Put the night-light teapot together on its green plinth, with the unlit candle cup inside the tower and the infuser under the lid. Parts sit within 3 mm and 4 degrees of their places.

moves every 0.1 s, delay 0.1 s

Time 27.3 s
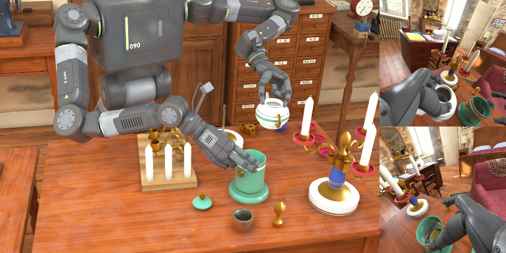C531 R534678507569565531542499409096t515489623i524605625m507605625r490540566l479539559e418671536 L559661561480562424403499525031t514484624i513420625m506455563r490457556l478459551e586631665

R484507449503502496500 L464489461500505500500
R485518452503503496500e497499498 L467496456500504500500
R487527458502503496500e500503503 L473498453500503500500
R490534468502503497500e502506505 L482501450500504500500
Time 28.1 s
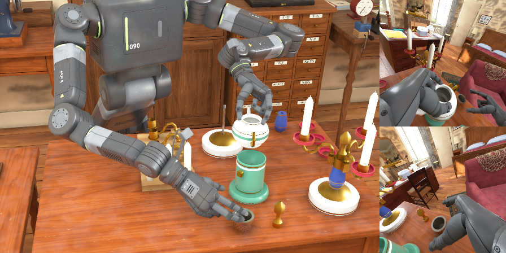C531 R526693481576558530536500407096t515489623i524605625m507605625r490540566l479539559e417669535 L543659525472562427406499535031t514484624i513420625m506455563r490457556l478459551e581640626

L502511485
L501509494
R500502497
hold
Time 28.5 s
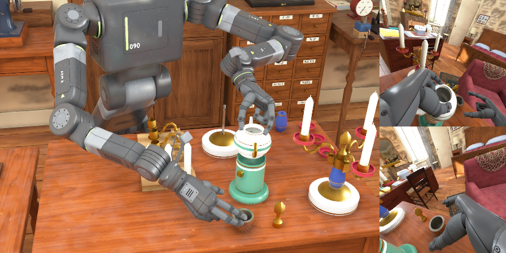C531 R526694481576558529536500407096t515489623i524605625m507605625r490540566l479539559e417670535 L543662521471561426407500536031t514484624i513420625m506455563r490457556l478459551e580641624

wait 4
L500501499
hold
hold
hold
Ri499501500m500499500
Ri497501500m499485500
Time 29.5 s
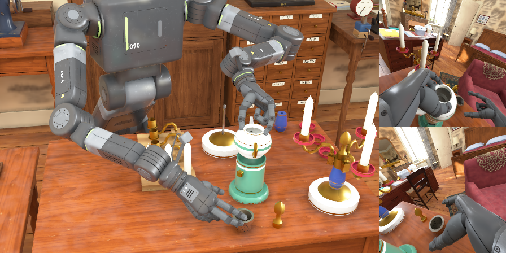C531 R526694480576558529536500407096t515489623i523604625m507604625r490540566l479539559e417670535 L543662521471561426407500536031t514484624i513420625m506455563r490457556l478459551e580641624

Rt500499500i494501499m498454485 Lt501471493i505530493
Ri493501499m499447465
Rm501461454
Rm502484466
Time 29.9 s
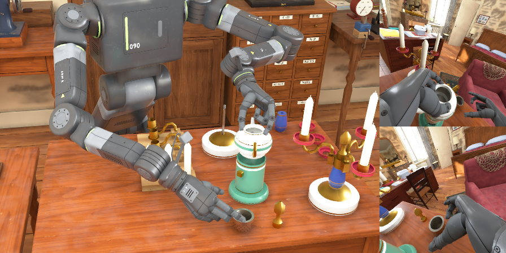C531 R526694480576558529536500407073t515488623i516606624m506546584r490540566l479539559e417670535 L543662521471561426407500536031t512483624i516420625m506455563r490457556l478459551e580641624

Ri499500500
Rm500499495
Lt505471493
R502505498t501505502i500489502 L500504497500500499500
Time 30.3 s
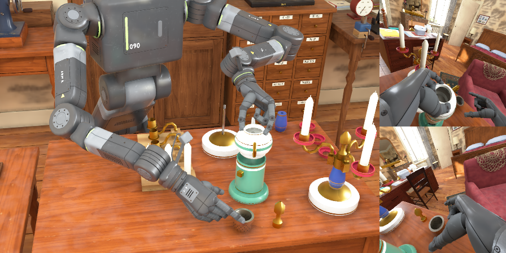C531 R526694480576558529536500407071t515488623i515605624m506544575r490540566l479539559e417670535 L543662521471561426407500536031t512484624i516420625m506455563r490457556l478459551e580641624

R506510498501500499500t501511502i500488502 L499508496500500498500
R510515498t500511501i499489501 L499513496
R512517498t500511500i500496500 L499515497
R511517499t500502500i500496500 L500516498
